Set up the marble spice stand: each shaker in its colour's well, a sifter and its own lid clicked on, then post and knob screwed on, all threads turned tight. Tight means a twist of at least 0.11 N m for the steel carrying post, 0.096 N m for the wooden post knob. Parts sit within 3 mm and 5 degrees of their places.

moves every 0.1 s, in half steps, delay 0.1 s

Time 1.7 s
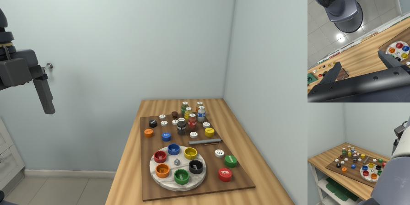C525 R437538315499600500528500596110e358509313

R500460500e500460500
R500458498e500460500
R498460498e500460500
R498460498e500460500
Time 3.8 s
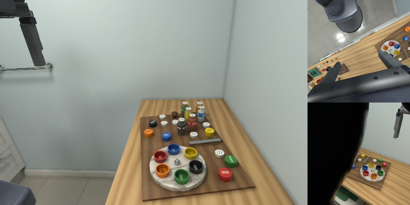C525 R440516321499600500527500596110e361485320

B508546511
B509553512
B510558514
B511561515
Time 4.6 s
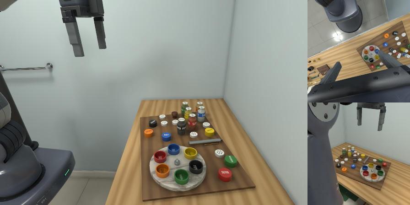C525 R460516376499600500519500598110e382485370

B512566516
B511562515
B510558514
B509553513
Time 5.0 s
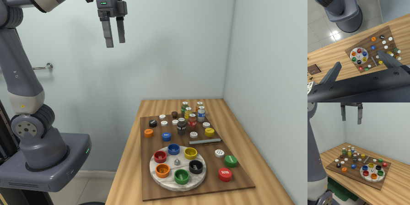C525 R470516408499600500514500599110e392485397

B508546511
B507539509
B505529507
B504521505
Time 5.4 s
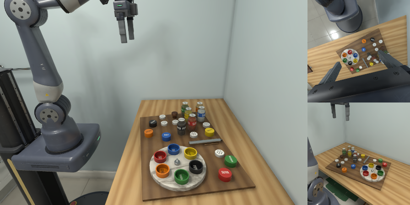C525 R475516430499600500511500599110e397485415

B502512503
hold
hold
hold
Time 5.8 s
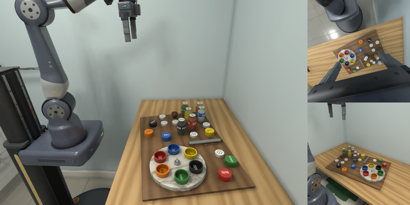C525 R476516434499600500510500599110e398485418

hold
R512514499500500500460
R526530498500500500460
R544550498500500500460
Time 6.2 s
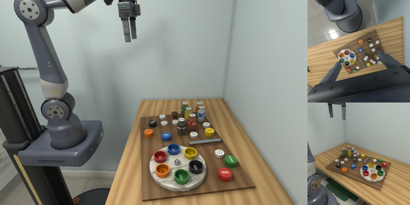C525 R478518434499600500510500599100e400485418

R556564499500500500464
R566574500
R568576500
R570578499
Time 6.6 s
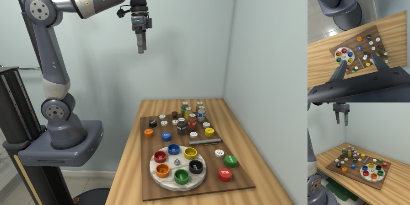C525 R490533434499600500511500599064e410487420

R568576500500500498500
R566576500
R566580500
R562582500
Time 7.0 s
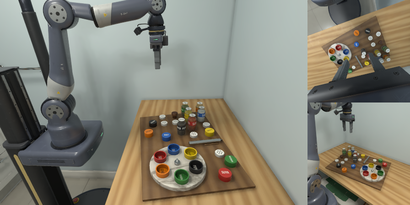C525 R506550435499600500511500599059e424491422

R558582499
R552586499
R548592500
R540596500500500498500
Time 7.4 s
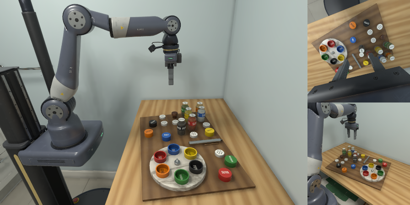C525 R518569435499600500511500599059e437497423

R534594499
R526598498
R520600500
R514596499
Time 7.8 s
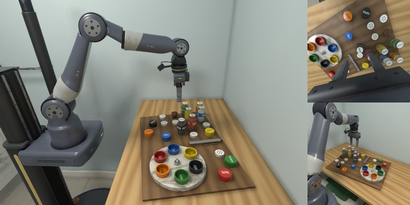C525 R525591435499600500511500599059e448504424

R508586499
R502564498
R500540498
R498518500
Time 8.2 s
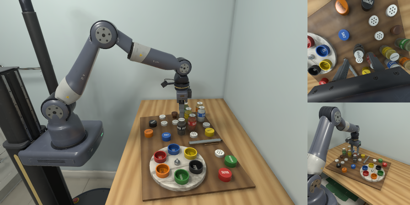C525 R527608435499600500511500599059e453509425

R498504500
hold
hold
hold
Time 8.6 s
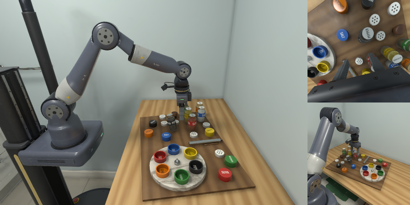C525 R527609435500600500511500599059e454509425

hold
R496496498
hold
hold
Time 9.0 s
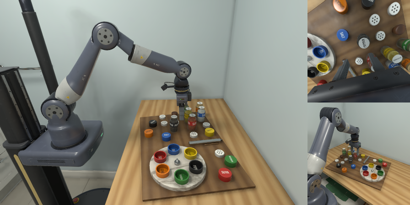C525 R527609435500600500511500599059e453509425

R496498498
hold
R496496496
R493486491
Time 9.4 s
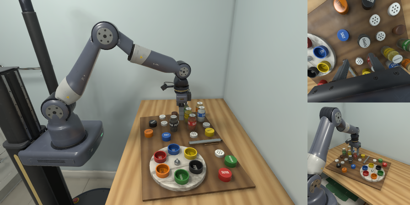C525 R527609435500600500511500599059e453509425

R484478480
R468482459
R452492437
R439496422
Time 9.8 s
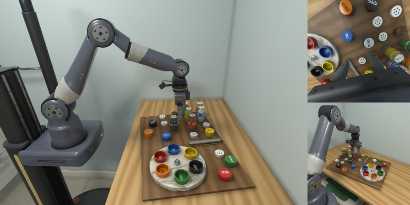C525 R522606428500600500511500599059e448504421

R434496415
R439498422
R450502437
R468514459
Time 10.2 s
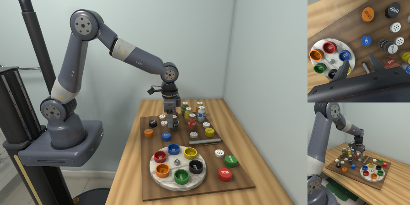C525 R509606412500600500511500599059e439498414

R484522478
R495516491
hold
hold
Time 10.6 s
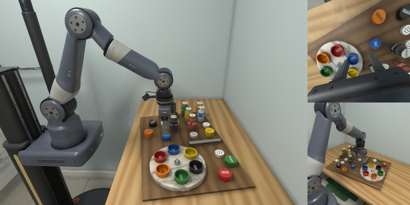C525 R506609407500600500511500599059e439498413

hold
hold
R498500500
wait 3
R501488508
R504478516
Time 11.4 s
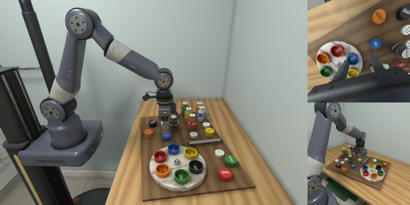C525 R506608408500600500511500599059e439498413

R511480535
R517490554
R523496574
R530496589
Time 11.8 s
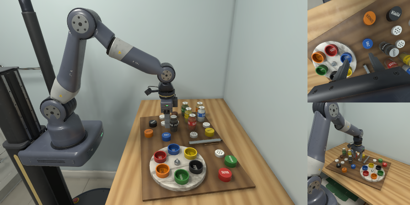C525 R510606420500600500511500599059e440499418

R530494591
R528496587
R523498572
R519504556
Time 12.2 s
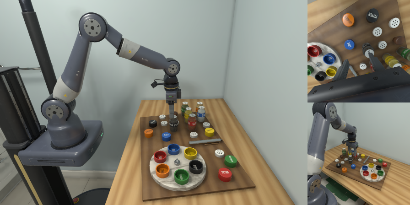C525 R517605438499600499511501599059e445502426

R509512533
R503518514
R500514504
hold
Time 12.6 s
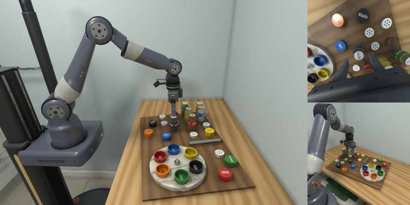C525 R518608443499600500511501599059e448505428

hold
hold
R498498498500500498500
R498500498
R498516498
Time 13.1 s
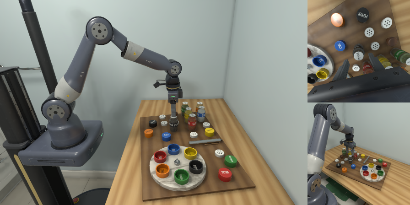C525 R518608443500600500511500599059e447504428

R498536498
R500550498
R498556498
R498548498
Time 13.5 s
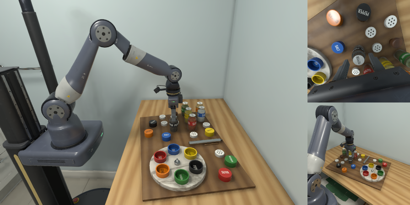C525 R518619443500600500511500599059e452508429

R498532498
R498516500
hold
hold
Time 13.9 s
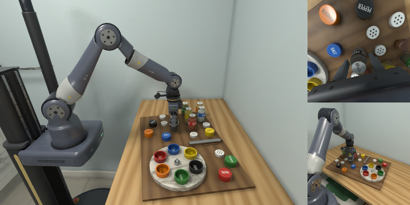C525 R518623443500600500511500599059e454510430

hold
hold
R498498498500500500479
hold
hold
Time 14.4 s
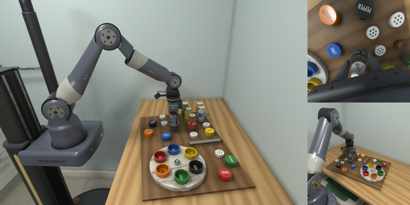C525 R518623443500600500511500599044e454510430

hold
R498496498
R499482492
R502466482
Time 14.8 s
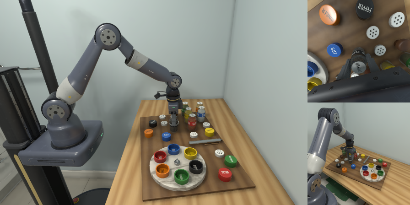C525 R519622443500600500511500599043e453510429

R506464460
R510470435
R512474415
R515476401
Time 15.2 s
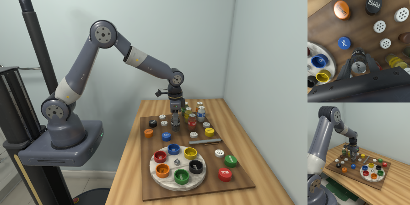C525 R521616430500600500511500599043e452507423

R516476393
R516478395
R516478395
R516478397
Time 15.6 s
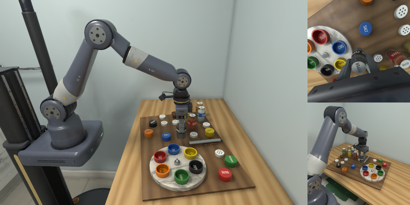C525 R525611407500600500511500599043e452508412

R518478395
R518478397
R516478397
R513480403
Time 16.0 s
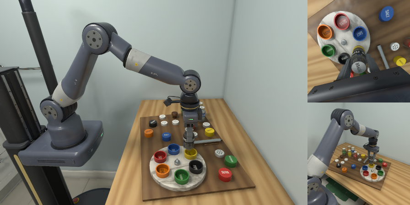C525 R529607385500600500511500599043e454511402

R512494419
R509512443
R505524468
R501528486
